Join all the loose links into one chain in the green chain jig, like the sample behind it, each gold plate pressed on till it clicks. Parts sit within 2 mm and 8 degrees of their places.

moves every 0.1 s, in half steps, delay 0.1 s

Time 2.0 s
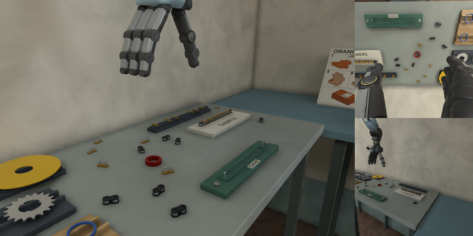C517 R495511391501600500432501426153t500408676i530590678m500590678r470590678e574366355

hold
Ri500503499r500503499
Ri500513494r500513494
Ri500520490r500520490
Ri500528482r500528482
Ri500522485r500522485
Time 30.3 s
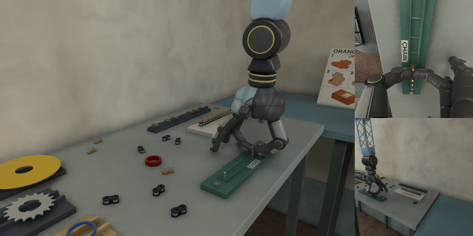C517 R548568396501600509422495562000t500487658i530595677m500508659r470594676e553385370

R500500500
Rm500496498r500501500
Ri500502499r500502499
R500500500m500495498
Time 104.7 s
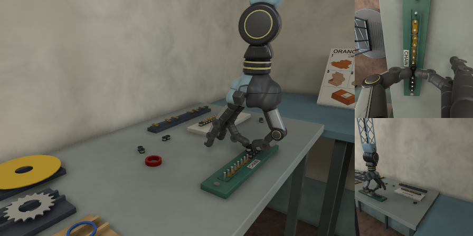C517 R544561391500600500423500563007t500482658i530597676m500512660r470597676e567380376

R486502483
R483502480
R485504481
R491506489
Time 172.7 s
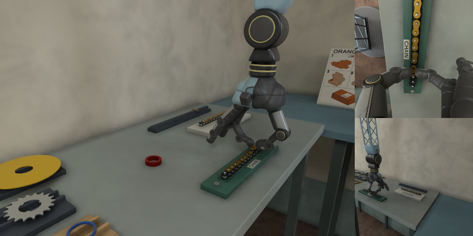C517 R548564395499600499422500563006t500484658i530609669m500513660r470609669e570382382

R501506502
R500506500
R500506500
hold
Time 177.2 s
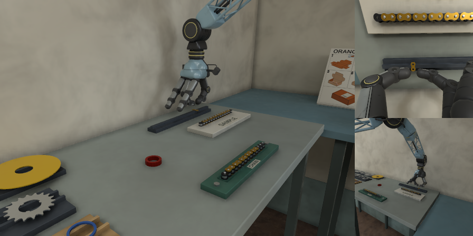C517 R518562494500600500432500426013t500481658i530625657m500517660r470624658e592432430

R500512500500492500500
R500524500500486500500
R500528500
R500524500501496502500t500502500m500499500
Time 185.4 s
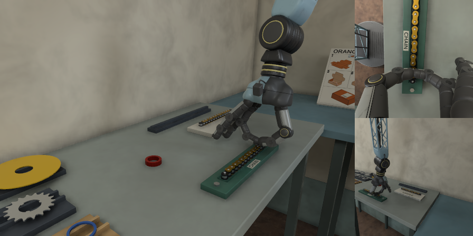C517 R552564400483597482423498563000t500489656i530605672m500507659r470607671e602388403

R475500469i500495502r500500499
R484504477i500497501r500499500
R494502489i500496502r500496502
Rr500493503
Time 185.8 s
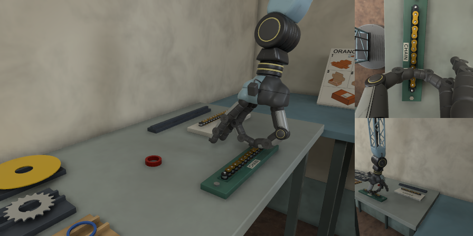C517 R548564395483597482423498563000t500489657i530598675m500507659r470604672e597388402

Rt500505498i500495502m500491495r500493503
Rt500501500i500493503m500497499r500491504
R498504501t500499500i500501499m500499499r500498501
R500508500i500509496m500499499r500506497
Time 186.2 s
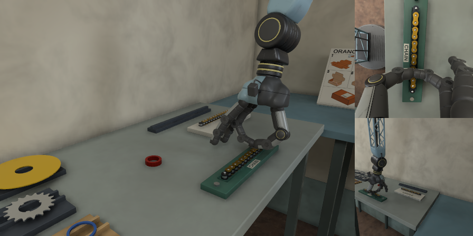C517 R548564395483597482423498563000t500488657i530592677m500507660r470594676e597388402

R499518498i500513493m500499499r500511494
R497524497i500512494r500512494
R497526497t500502500i500509495m500495498r500510495
R496524498t500505500i500503498m500491497r500503499
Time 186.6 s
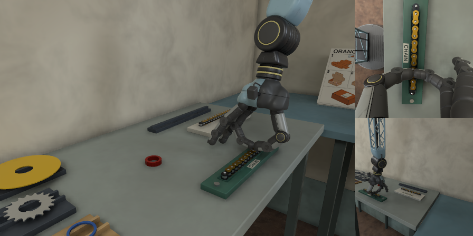C517 R548566395483597482423498563000t500488654i530605671m500508657r470605671e596390403

R497510500t500506500i500496502m500489497r500495502
R498490501i500492504r500495503
R495484494i500492504r500494503
R485484481i500493504r500493504
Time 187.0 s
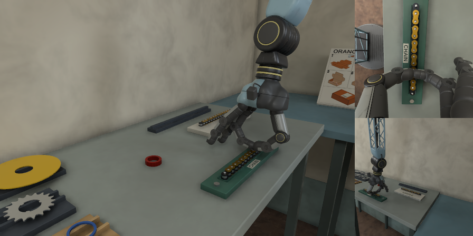C517 R548565395483597483423498564000t500489656i530602673m500507659r470604672e596388401

R477492472t500506498i500495503m500490495r500494503
R473500470i500496502r500495502
R482504478r500497501
R492502491t500506497m500489494r500497501
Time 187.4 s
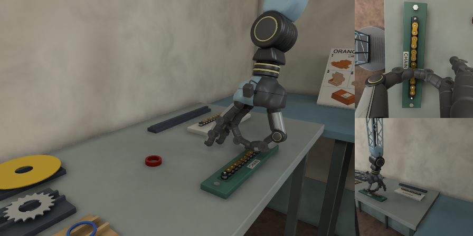C517 R543564389483597482423498563000t500489657i530596676m500507660r470597675e591387399

hold
Rt500503498i500494503m500494496r500493503
Rt500499500i500496502m500499499r500496502
R500504500i500505498r500505498
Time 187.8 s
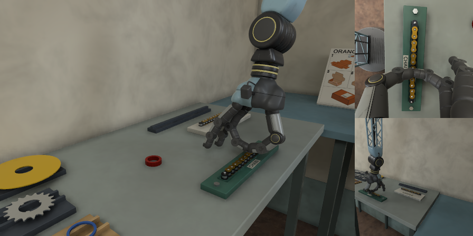C517 R543564389483597482423498563000t500489657i530592677m500507660r470592677e591387399

R500510500i500512494m500499499r500512494
R499518498i500514493r500514493
R497524497i500511494r500511494
R496526495t500502499i500508495m500495498r500508495
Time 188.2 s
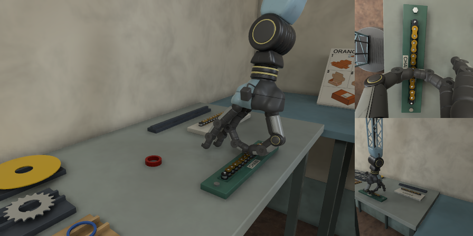C517 R543566389483597482423498563000t500488656i530603672m500507658r470603672e590389401

R497524497t500505499i500502499m500491497r500502499
R499510498t500506500i500495503m500489497r500495503
R500490500i500492505m500490498r500492504
R494484492i500492504r500492505
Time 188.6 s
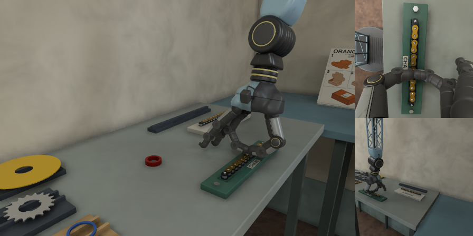C517 R543566389484597483423498563000t500489655i530605671m500507657r470605671e590388400

R485484481t500506498i500494503m500489495r500493504
R476492471i500495502r500494503
R475500469i500496502r500496502
R484504477r500497501
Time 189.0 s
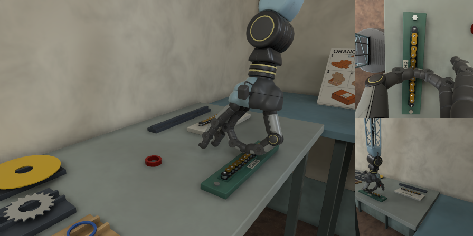C517 R539564385483597482423498563000t500489657i530597675m500507659r470596676e586387397

R492502491i500498501
hold
Rt500503499i500494502m500494497r500494502
Rt500499500i500496502m500499499r500497501
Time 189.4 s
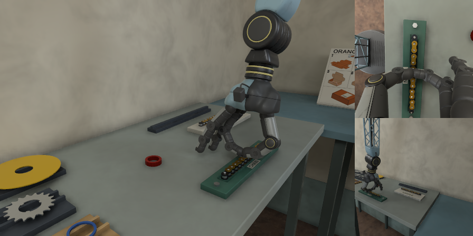C517 R538564383483597482423498563000t500489657i530595676m500507659r470594676e585387397

R500504500i500505498r500506498
R500510500i500512494m500499499r500513494
R499518498i500514493r500514493
R499524498i500511494r500510494
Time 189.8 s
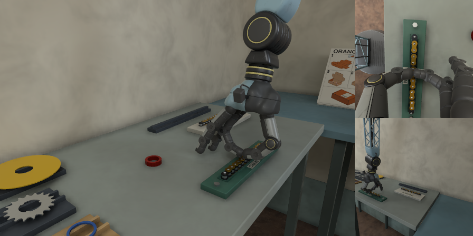C517 R538565383483597482423498563000t500487656i530599674m500508659r470600674e584388397

R497526497t500503500i500508495m500495498r500508496
R499526498t500505499i500501499m500492497r500502499
R500510500t500506500i500495503m500490497r500494503
R501490502i500492505r500495503
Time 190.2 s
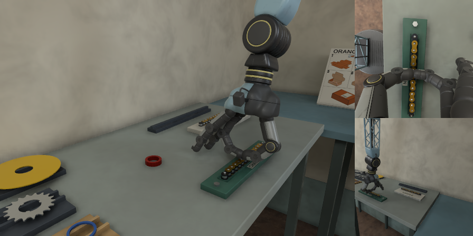C517 R538566382483597483423498563000t500489653i530607669m500507656r470608670e583388397

R494484492i500492504m500490497r500493504
R485484481t500506498i500493504m500489495r500493504
R477492472i500494503r500494503
R475500469r500496502
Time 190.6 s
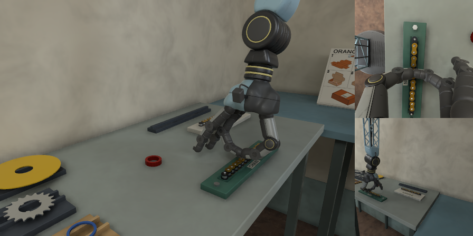C517 R536563380483597482423498564000t500489656i530598675m500507659r470600674e582386395

R484504477i500497501r500497501
Rr500497501
hold
Rt500503499i500494502m500494497r500494503
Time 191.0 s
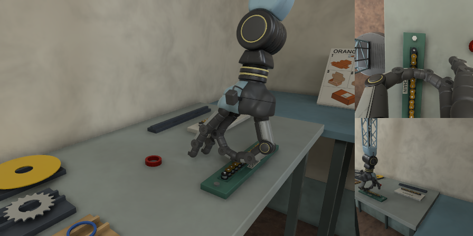C517 R533564377483597482423498563000t500489656i530595676m500507659r470595676e579387393

Rt500500501i500497501m500499499r500496502
R499504498t500499500i500505498r500505498
R500508500i500512494m500499499r500512494
R497518500i500514493r500514493
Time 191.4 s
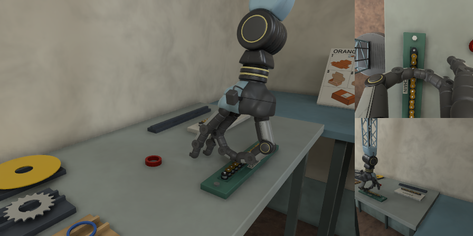C517 R533564376483597482423498563000t500488657i530595676m500508660r470595677e579387394

R496524498i500511494r500511494
R497526497t500503500i500508496m500495498r500508495
R497526497t500505499i500502499m500491497r500501499
R499510498t500506500i500495503m500490497r500496502
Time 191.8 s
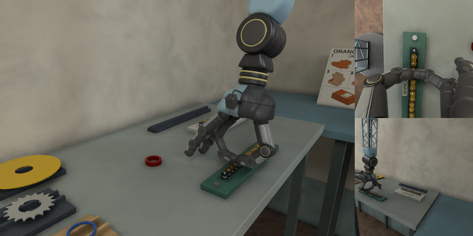C517 R533566376483597483423498563000t500488654i530608669m500508656r470608669e577388394

R498490501i500492505m500490498r500492504
R495484494i500492505r500492505
R486484483i500493504r500492504
R477492472t500506498m500490495r500494503
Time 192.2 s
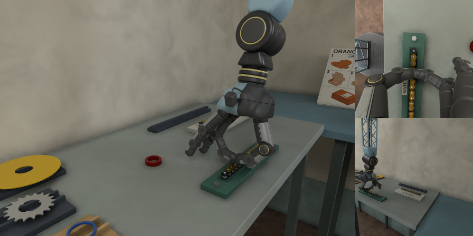C517 R532564375483597482423498563000t500489656i530601674m500507659r470601674e577386392

R475500469m500489494
R482504478t500506497i500498501r500498501
Rt500506497
R500500500
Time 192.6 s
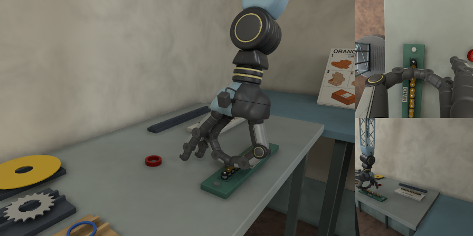C517 R528564370483597482423498563000t500489657i530597676m500507660r470596676e573386390

Rt500505497i500498501m500491494r500497501
Rt500501499i500494502m500497498r500492503
R500504500t500499500i500500499m500499499r500501500
R500510500i500507496m500499499r500509496
